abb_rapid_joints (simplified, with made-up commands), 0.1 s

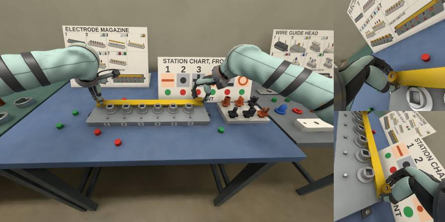R joints 106 63 -64 81 112 -75 26, 699 -167 58, 0 -1 -100, 79 62 -1, 32, tips 13 17 105, 18 62 106, 3 62 105. L joints 120 63 -87 84 102 -103 118, 704 244 55, -1 -1 -100, -79 -61 1, 33, tips 12 -17 105, 18 -62 105, 3 -62 105. Torso joints 72. Base. Head -3 18. Camera 295 -5 341, 76 -5 -65, -5 -100 2
T_ROB_R: MoveAbsJ [105.7,63.5,-64.1,81.1,112.0,-74.9,25.6], v10, fine, tool0;
T_ROB_R: g_MoveTo 32.3;
T_ROB_R: Set_thumb [12.6,16.9,104.7];
T_ROB_R: Set_index [18.0,62.0,105.7];
T_ROB_R: Set_middle [3.0,61.7,105.3];
T_ROB_L: MoveAbsJ [120.2,63.1,-86.6,84.4,101.7,-102.6,118.4], v10, fine, tool0;
T_ROB_L: g_MoveTo 32.8;
T_ROB_L: Set_thumb [12.2,-16.6,104.6];
T_ROB_L: Set_index [17.6,-62.0,105.1];
T_ROB_L: Set_middle [3.1,-62.0,105.2];
Set_torso [72.0];
Set_base [0.0,0.0,0.0];
Set_head [-3.0,18.0];

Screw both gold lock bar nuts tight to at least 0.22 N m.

T_ROB_R: MoveAbsJ [102.9,58.4,-57.3,68.8,128.7,-84.3,-4.2], v500, fine, tool0;
T_ROB_R: g_MoveTo 32.1;
T_ROB_R: Set_thumb [12.5,17.0,104.8];
T_ROB_R: Set_index [18.5,61.2,105.6];
T_ROB_R: Set_middle [3.1,61.1,104.8];
T_ROB_L: MoveAbsJ [125.0,54.8,-94.4,74.2,114.1,-116.7,143.3], v500, fine, tool0;
T_ROB_L: g_MoveTo 32.7;
T_ROB_L: Set_thumb [12.4,-16.7,104.7];
T_ROB_L: Set_index [18.4,-62.1,105.1];
T_ROB_L: Set_middle [3.1,-61.3,105.1];
